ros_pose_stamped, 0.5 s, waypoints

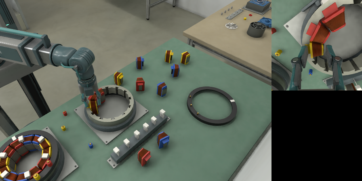R 514 239 88, 0 0 -100, 50 86 0, 41. Base. Camera 1066 -15 767, -51 47 -73, 69 73 -1
pose: {position: {x: 0.5137, y: 0.2387, z: 0.0876}, orientation: {x: -0.260, y: -0.966, z: 0.002, w: 0.001}}
gripper: {position: 0.0407}
base: {forward: 0.0000, left: 0.0000, turn_left: 0.000}

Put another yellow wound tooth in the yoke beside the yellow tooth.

pose: {position: {x: 0.5099, y: 0.2480, z: 0.1391}, orientation: {x: -0.277, y: -0.961, z: 0.002, w: 0.001}}
base: {forward: 0.0000, left: 0.0002, turn_left: 0.000}
